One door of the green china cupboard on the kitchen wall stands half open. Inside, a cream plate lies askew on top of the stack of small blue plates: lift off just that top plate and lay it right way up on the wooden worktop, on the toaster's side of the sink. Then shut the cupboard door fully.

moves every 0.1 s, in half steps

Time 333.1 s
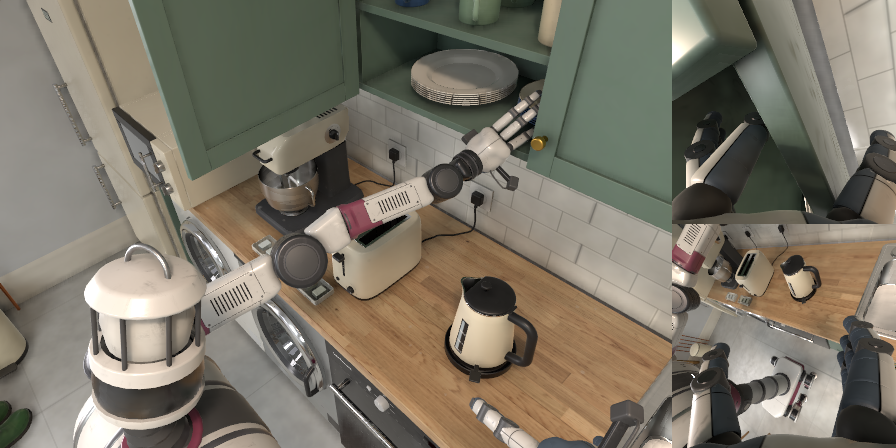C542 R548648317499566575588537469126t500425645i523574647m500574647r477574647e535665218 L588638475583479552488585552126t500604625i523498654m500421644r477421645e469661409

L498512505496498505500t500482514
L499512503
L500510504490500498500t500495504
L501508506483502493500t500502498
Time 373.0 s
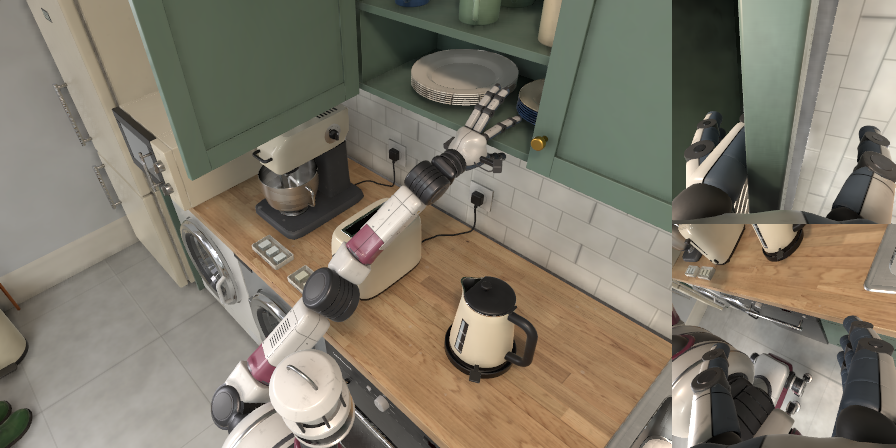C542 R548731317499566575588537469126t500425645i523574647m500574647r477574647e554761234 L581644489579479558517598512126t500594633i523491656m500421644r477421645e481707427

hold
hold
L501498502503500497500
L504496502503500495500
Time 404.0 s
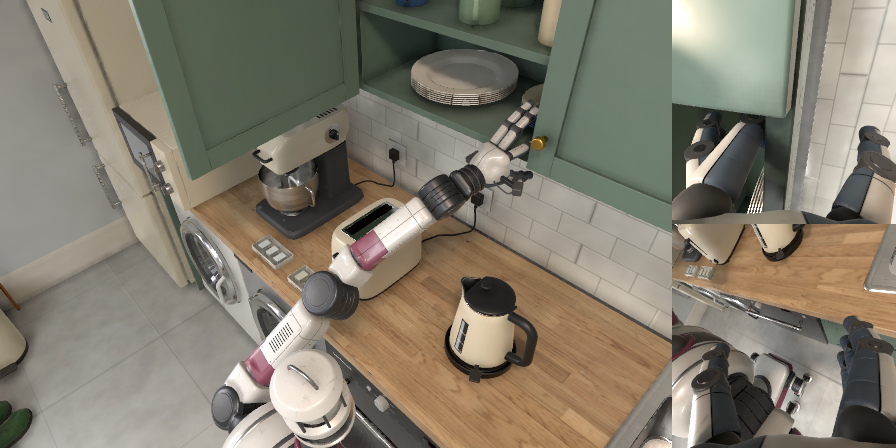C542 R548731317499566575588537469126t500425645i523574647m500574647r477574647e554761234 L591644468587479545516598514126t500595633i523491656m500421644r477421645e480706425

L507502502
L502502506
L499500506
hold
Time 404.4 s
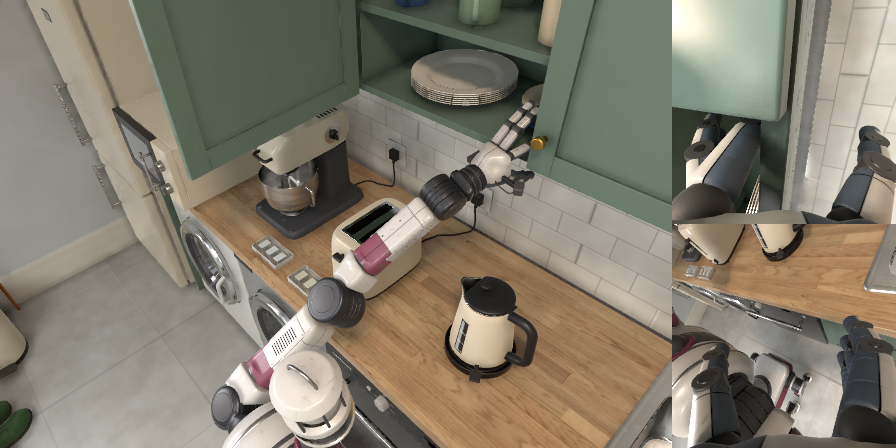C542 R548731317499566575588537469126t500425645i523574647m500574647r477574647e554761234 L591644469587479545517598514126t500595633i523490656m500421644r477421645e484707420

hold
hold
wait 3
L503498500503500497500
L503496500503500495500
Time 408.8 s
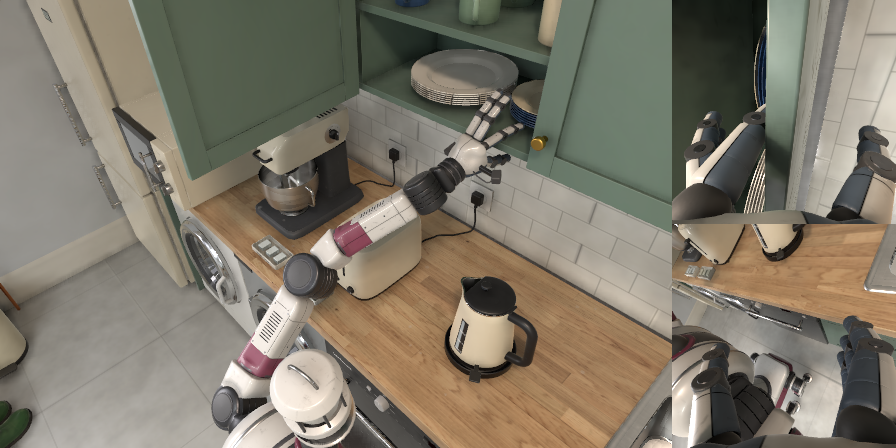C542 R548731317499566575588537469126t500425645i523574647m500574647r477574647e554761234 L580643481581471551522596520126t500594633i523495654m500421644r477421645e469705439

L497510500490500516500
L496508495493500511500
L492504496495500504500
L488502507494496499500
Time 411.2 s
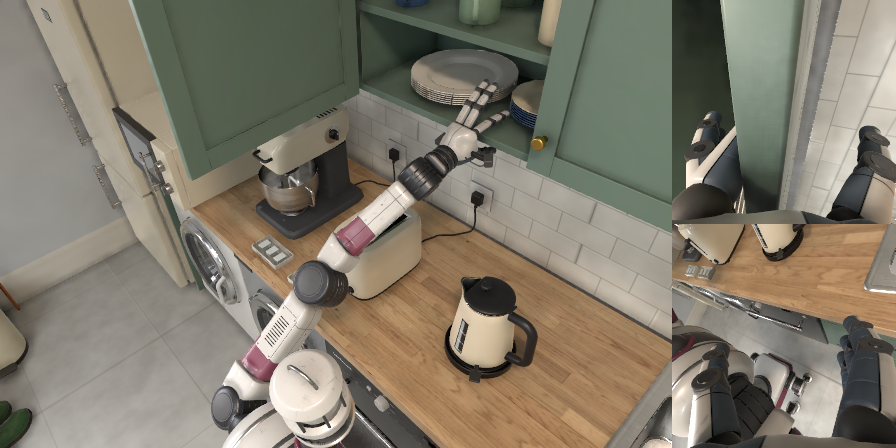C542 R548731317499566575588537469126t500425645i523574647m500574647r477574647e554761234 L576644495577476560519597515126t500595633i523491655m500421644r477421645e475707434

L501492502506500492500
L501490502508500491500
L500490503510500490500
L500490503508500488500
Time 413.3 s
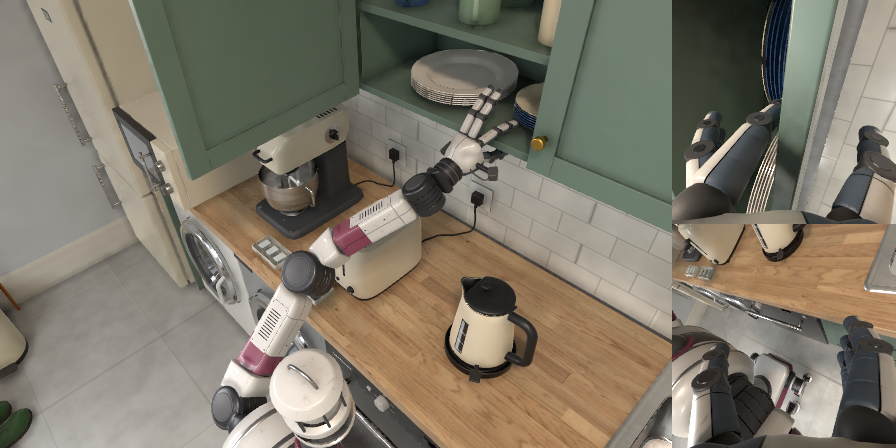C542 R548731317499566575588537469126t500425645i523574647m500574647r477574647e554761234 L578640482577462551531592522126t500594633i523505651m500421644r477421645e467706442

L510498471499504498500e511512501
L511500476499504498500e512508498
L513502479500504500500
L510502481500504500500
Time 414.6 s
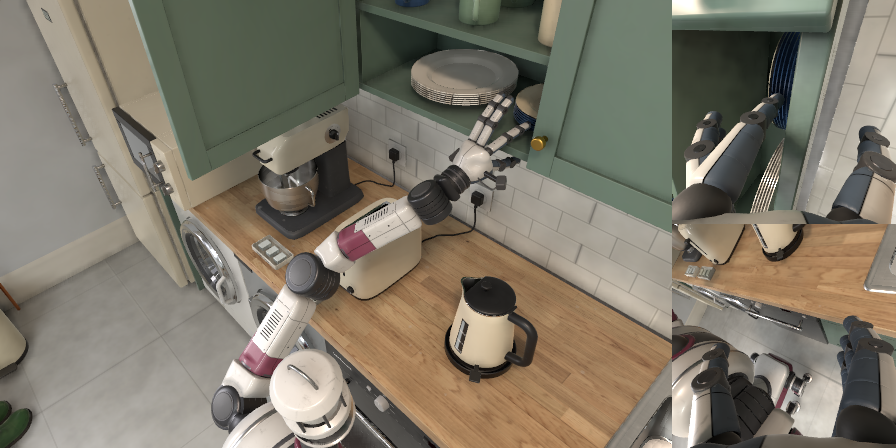C542 R548731317499566575588537469126t500425645i523574647m500574647r477574647e554761234 L581640474579461548533592521126t500594633i523491656m500421644r477421645e470708442

L506520485507504499500
L513518484506504501500
L517512486497502513500e511500488
L520506486489502522500e519486466
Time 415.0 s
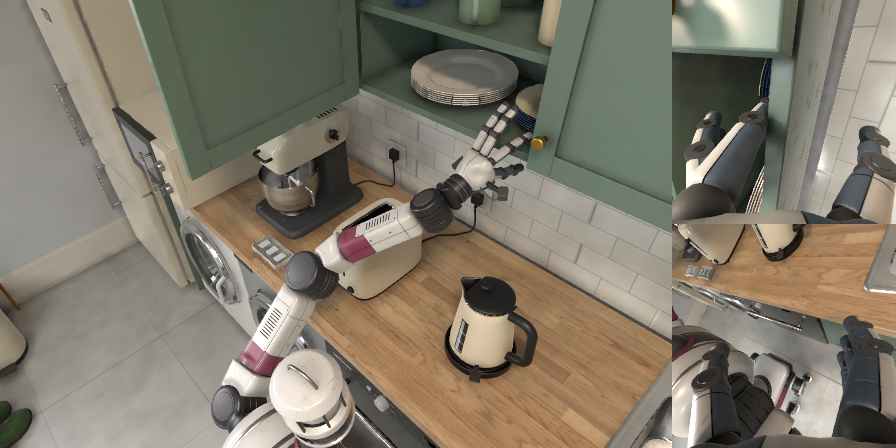C542 R548731317499566575588537469126t500425645i523574647m500574647r477574647e554761234 L583644471581462545531592523126t500595633i523489656m500421644r477421645e470709443

L521502485491504520500
L520500484493504514500
L517498486495504509500
L518498488496504508500
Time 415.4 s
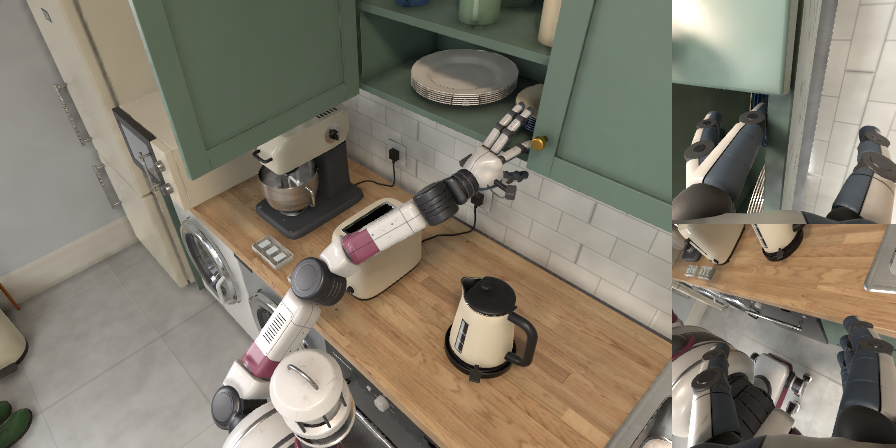C542 R548731317499566575588537469126t500425645i523574647m500574647r477574647e554761234 L587644468586474545520597516126t500595633i523490656m500421644r477421645e474707435

L513498497497500505500
L507500505498498504500
L504500507
L502500506
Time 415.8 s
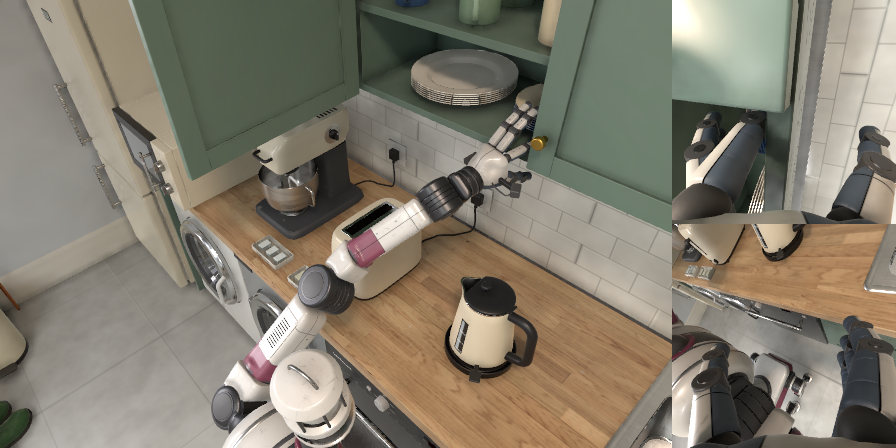C542 R548731317499566575588537469126t500425645i523574647m500574647r477574647e554761234 L590644468587478545517597515126t500595633i523490656m500421644r477421645e478707429

hold
hold
hold
L502498499
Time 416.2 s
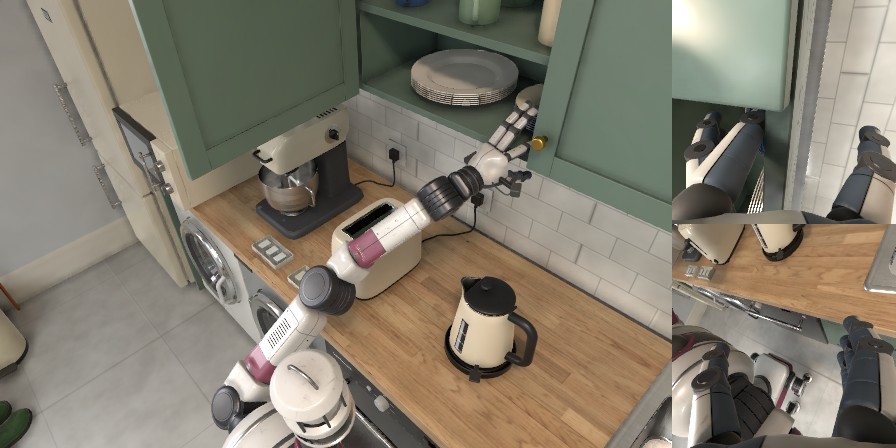C542 R548731317499566575588537469126t500425645i523574647m500574647r477574647e554761234 L590644468587478545517597515126t500595633i523490656m500421644r477421645e479707429

L502498499500500497500
L500496497502500493500
L500496500504500492500
L500492500504500492500
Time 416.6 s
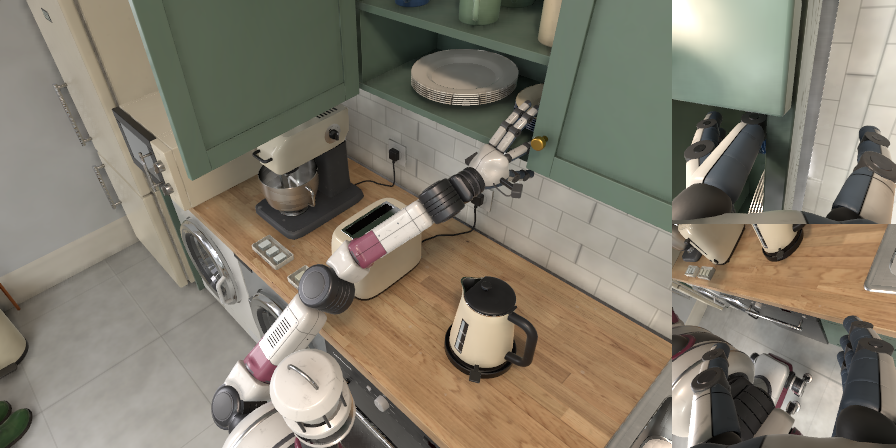C542 R548731317499566575588537469126t500425645i523574647m500574647r477574647e554761234 L590643468586473544521596516126t500595633i523493655m500421644r477421645e478707430

L500490500505500491500
L500490500507500489500
L498488501505500488500
L498486501506500485500
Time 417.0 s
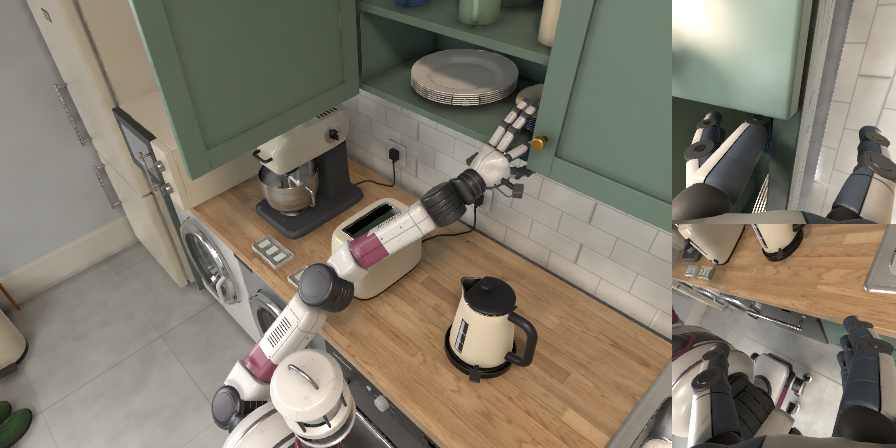C542 R548731317499566575588537469126t500425645i523574647m500574647r477574647e554761234 L590641468583465543529594521126t500595633i523502652m500421644r477421645e478708432

L500484500507500484500
L500490500507500489500
L499494498
hold
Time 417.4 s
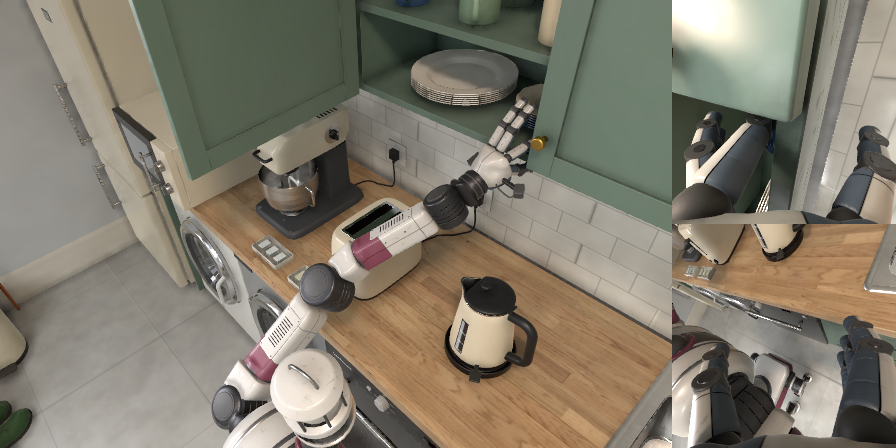C542 R548731317499566575588537469126t500425645i523574647m500574647r477574647e554761234 L590640468581459542534591524126t500594633i523504652m500421644r477421645e478709433

hold
L494498502
L487498506499498498500
L477496513
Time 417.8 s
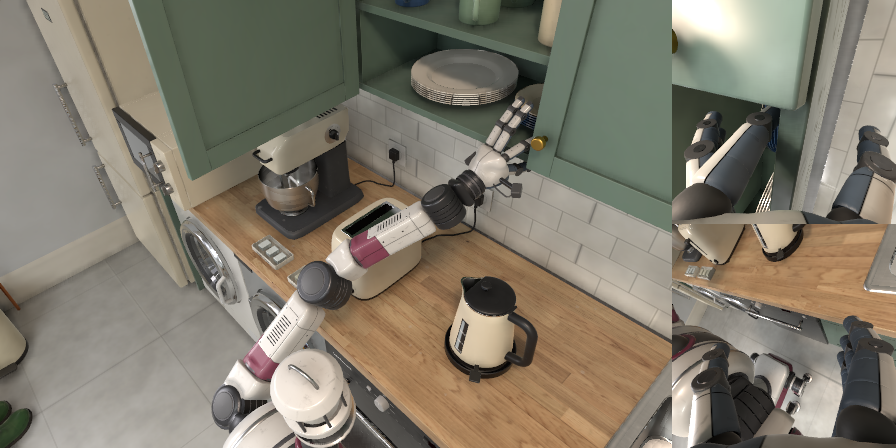C542 R548731317499566575588537469126t500425645i523574647m500574647r477574647e554761234 L588640469580458542534591524126t500594633i523504651m500421644r477421645e477709435

L476498517499496498500
L476498517
L478498518500496500500
L483496514502496499500
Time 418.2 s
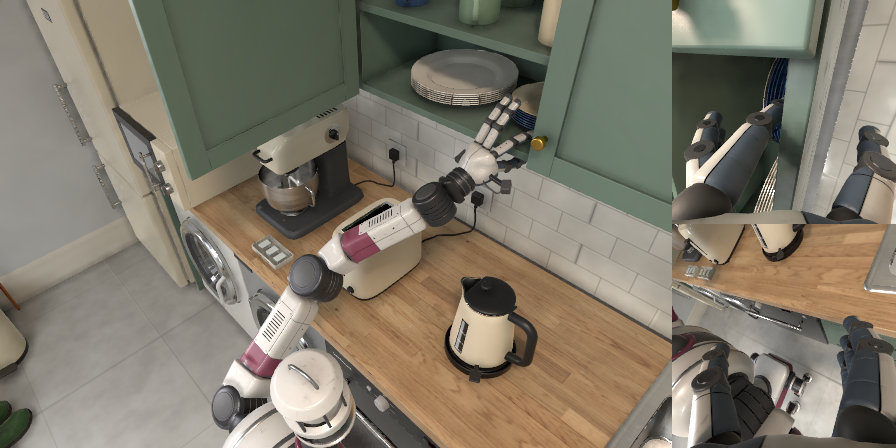C542 R548731317499566575588537469126t500425645i523574647m500574647r477574647e554761234 L583640473579459545533591525126t500594633i523504651m500421644r477421645e472708440

L489496509
L497498503
L498498501
hold
hold
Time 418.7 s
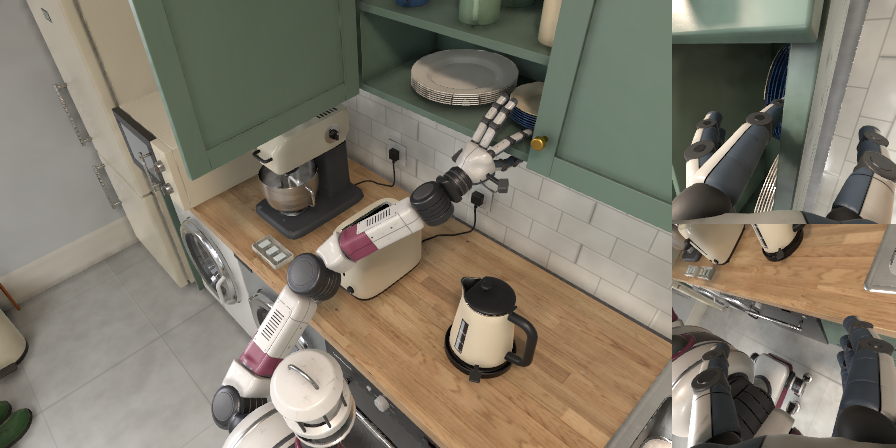C542 R548731317499566575588537469126t500425645i523574647m500574647r477574647e554761234 L582640473579458545534591526126t500594633i523504651m500421644r477421645e470708441

L500500500
L500504500
L498506501497500503500
L500508500497500505500
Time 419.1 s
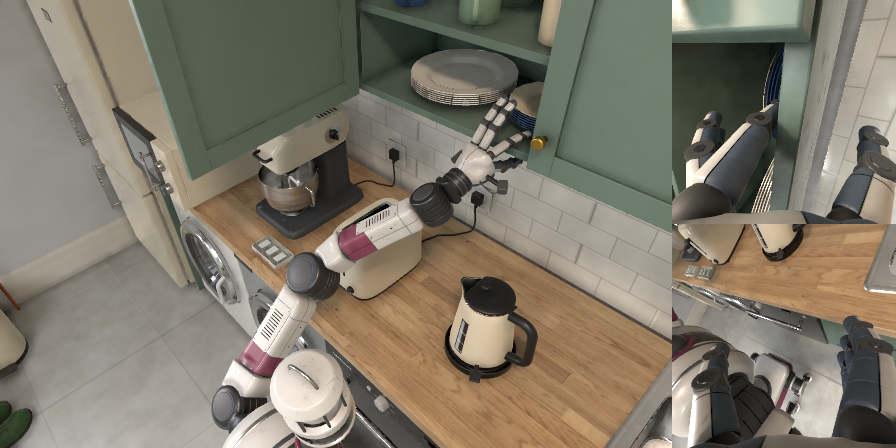C542 R548731317499566575588537469126t500425645i523574647m500574647r477574647e554761234 L582641473579459545533591525126t500594633i523504652m500421644r477421645e470708442

L500508500494498508500e502496496
L500510500492498512500e503498495
L500510500490500516500e504498492
L500512500491500515500
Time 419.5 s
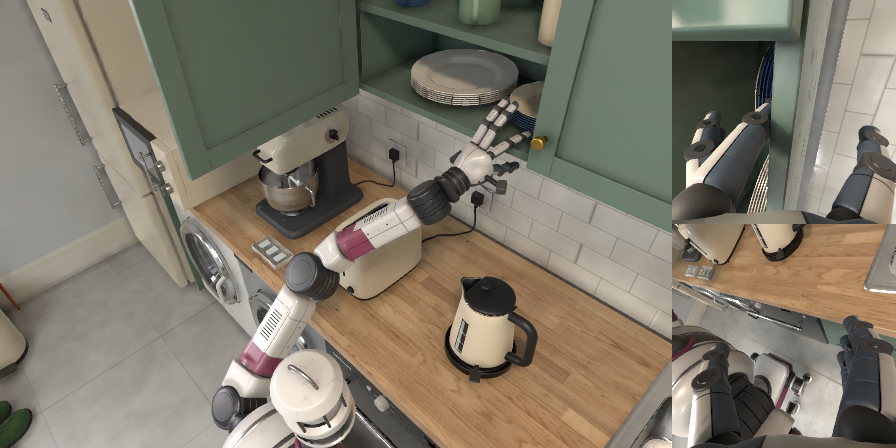C542 R548731317499566575588537469126t500425645i523574647m500574647r477574647e554761234 L582643474582469548525595520126t500594633i523495655m500421644r477421645e470708441

L499510498498500504500
L496506498502500493500
L489504509498498491500e495518522
L482502520493496495500e497514518
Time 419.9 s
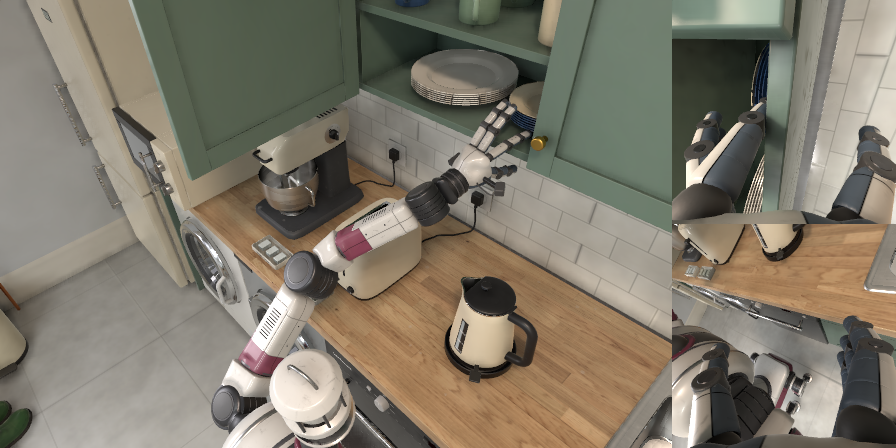C542 R548731317499566575588537469126t500425645i523574647m500574647r477574647e554761234 L581644474582469548525595519126t500594633i523489656m500421644r477421645e469709443

L480502526493494501500
L479500525495494504500
L481498524497496505500
L482498525496496508500
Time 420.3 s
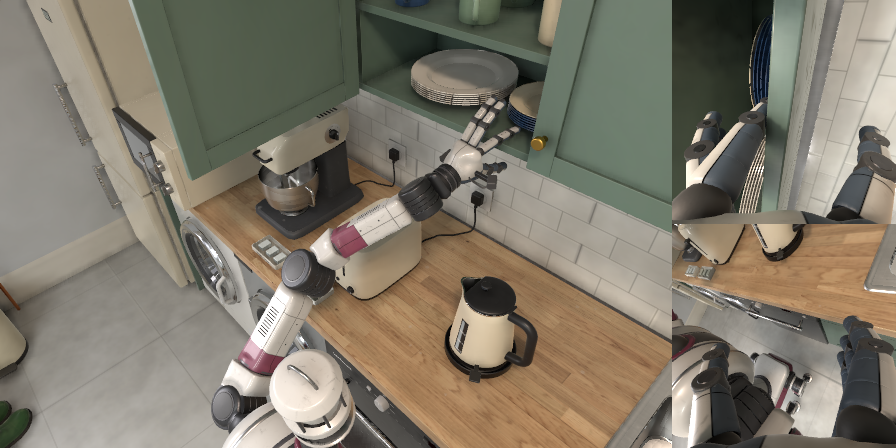C542 R548731317499566575588537469126t500425645i523574647m500574647r477574647e554761234 L577645479580473553523596515126t500595633i523489656m500421644r477421645e467709445

L483496527495494507500
L486496527495494507500
L490498529497496505500
L493498529498496501500
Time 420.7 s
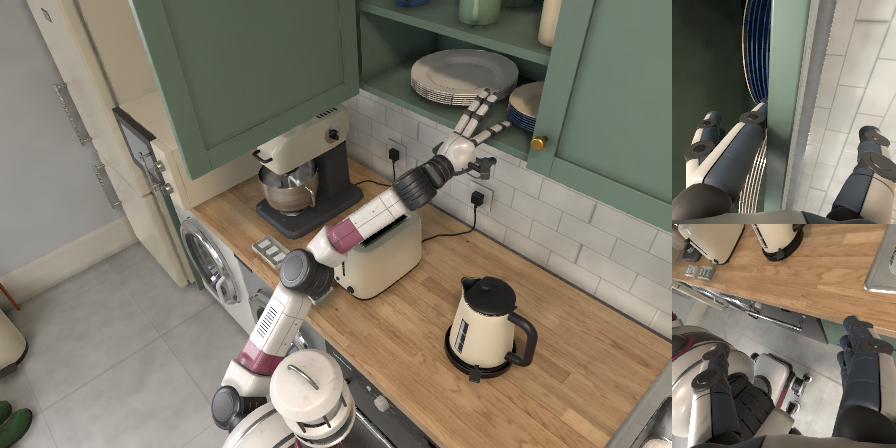C542 R548731317499566575588537469126t500425645i523574647m500574647r477574647e554761234 L574644484580478556518598513126t500595633i523490656m500421644r477421645e467707444

L496500529500494500500
L498500530
L500500528500496500500
L503500529500496500500
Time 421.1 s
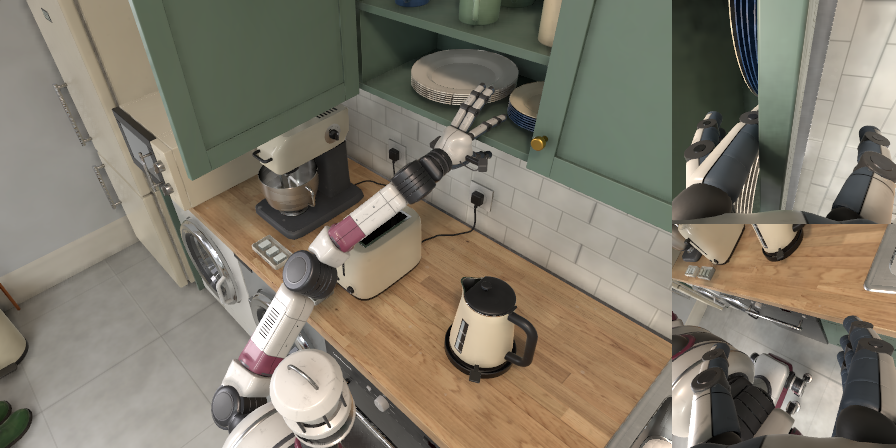C542 R548731317499566575588537469126t500425645i523574647m500574647r477574647e554761234 L573644491578478559517598513126t500595633i523490656m500421644r477421645e469708442

L507500518
L509500505
L508500501
L507500499
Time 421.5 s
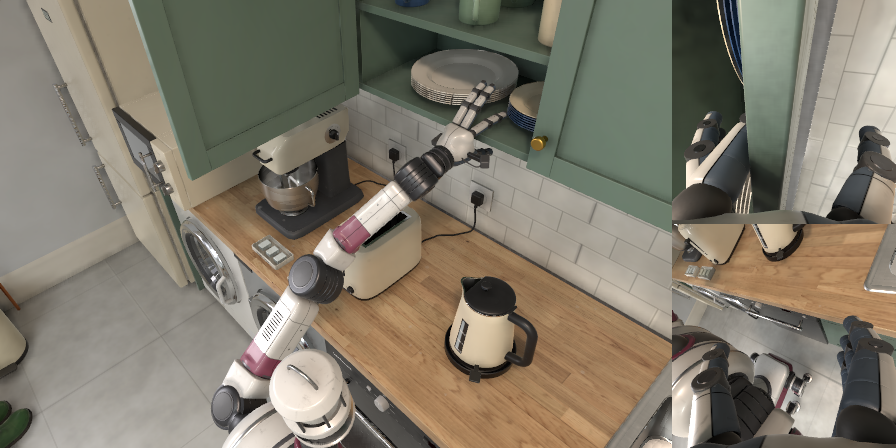C542 R548731317499566575588537469126t500425645i523574647m500574647r477574647e554761234 L575644494577479560516598514126t500595633i523490656m500421644r477421645e472708438

L504500499
hold
hold
L502500499502500499500
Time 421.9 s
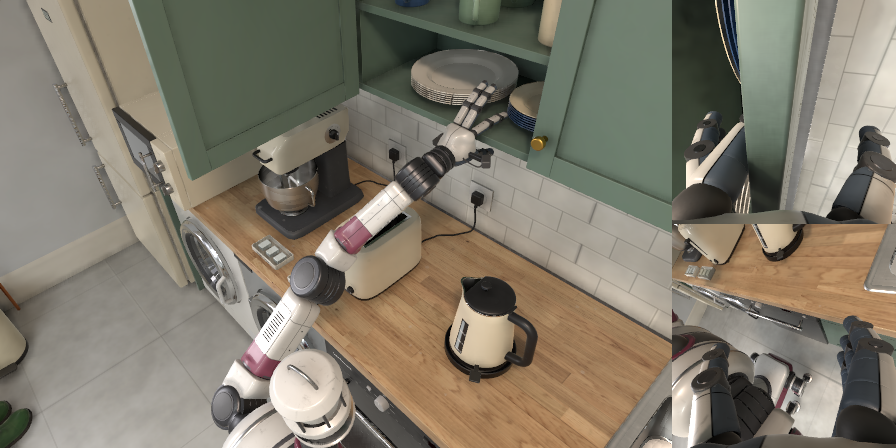C542 R548731317499566575588537469126t500425645i523574647m500574647r477574647e554761234 L575644494577479560516598513126t500595633i523490656m500421644r477421645e473708438

L500498500503500497500
L500496503503500495500
L501496502505500493500
L500492503506500492500
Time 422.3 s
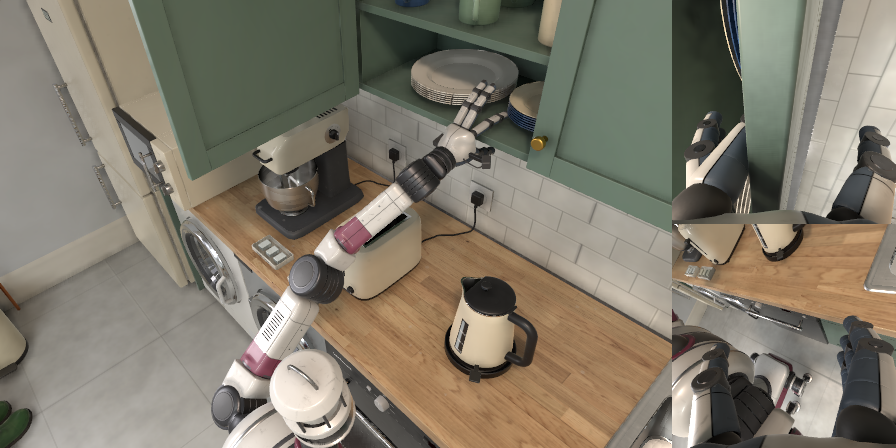C542 R548731317499566575588537469126t500425645i523574647m500574647r477574647e554761234 L575643494577475559520597516126t500595633i523493655m500421644r477421645e472708439

L500490503508500491500
L500490500508500491500
L500488500508500488500
L500486500510500487500
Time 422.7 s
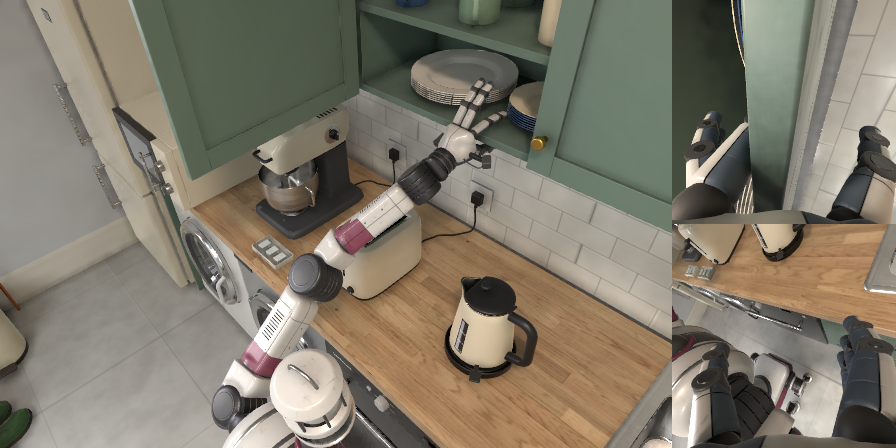C542 R548731317499566575588537469126t500425645i523574647m500574647r477574647e554761234 L575641494574466558526594521126t500595633i523501653m500421644r477421645e471709441

L502486499510500487500
L500490500507500489500
hold
hold
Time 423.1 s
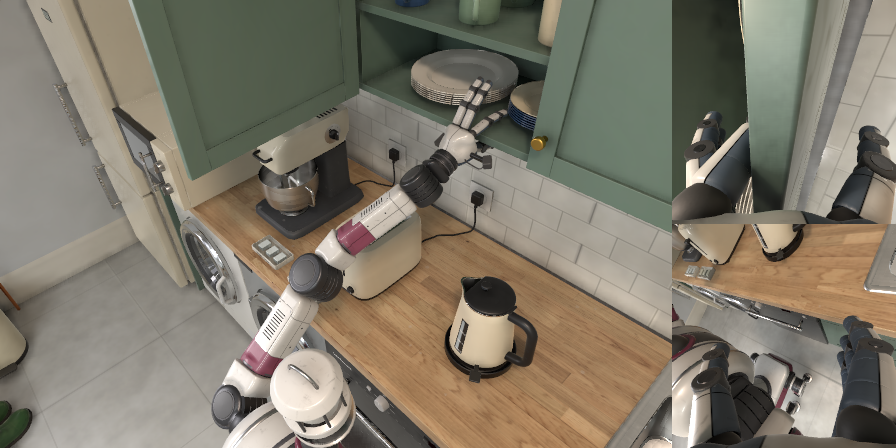C542 R548731317499566575588537469126t500425645i523574647m500574647r477574647e554761234 L575640494573460556531592525126t500594633i523504652m500421644r477421645e471710442

hold
L499498493
L499498486500502500500
L499496480
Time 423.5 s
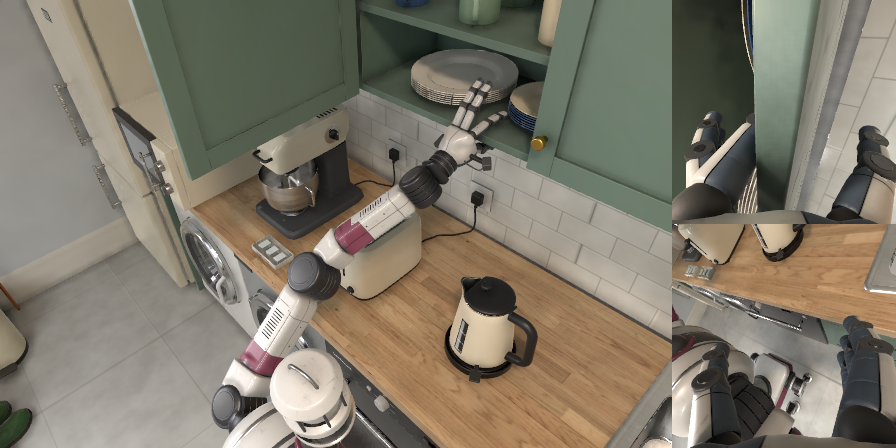C542 R548731317499566575588537469126t500425645i523574647m500574647r477574647e554761234 L575640493573460556531592525126t500594633i523504652m500421644r477421645e470710443

L500496474499504498500
L499496470
L499498470502504499500
L500496472502504499500
